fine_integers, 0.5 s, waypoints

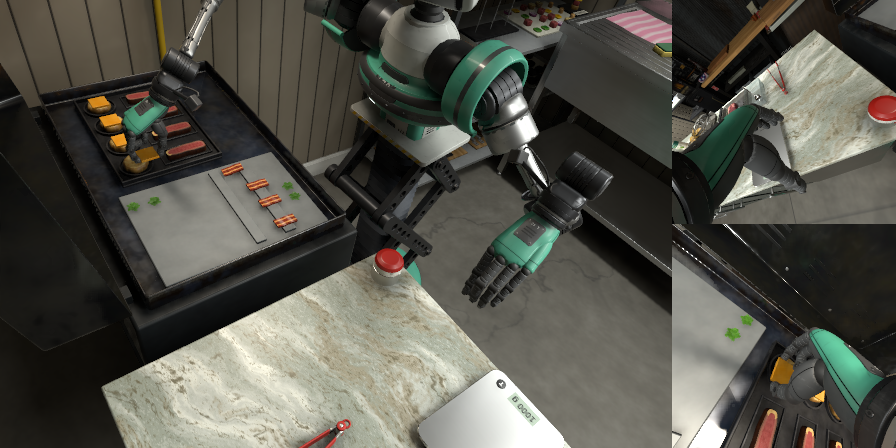R 605 -239 61, -1 0 -100, 100 -8 -1, 24, tips 15 19 124, 15 72 126, 7 43 69, -10 41 61, -21 40 55. L 322 495 193, 0 0 -100, -100 0 0, 96, tips 15 12 123, 21 -106 124, 4 -106 125, -13 -107 122, -28 -104 102. Base. Camera 943 668 848, -52 -46 -72, -76 64 14
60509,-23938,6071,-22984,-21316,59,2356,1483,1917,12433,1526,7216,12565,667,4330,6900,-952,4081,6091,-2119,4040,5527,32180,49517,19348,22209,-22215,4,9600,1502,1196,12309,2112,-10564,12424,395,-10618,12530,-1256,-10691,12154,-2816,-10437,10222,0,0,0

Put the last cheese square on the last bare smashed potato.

62510,-26055,5365,-23098,-21283,-11,887,1567,2535,12385,1585,6629,12483,664,4329,6958,-961,4049,6101,-2090,4042,5530,32181,49524,19356,22208,-22219,5,9600,1500,1195,12310,2112,-10563,12425,394,-10616,12531,-1257,-10692,12153,-2816,-10436,10223,-3,1,0
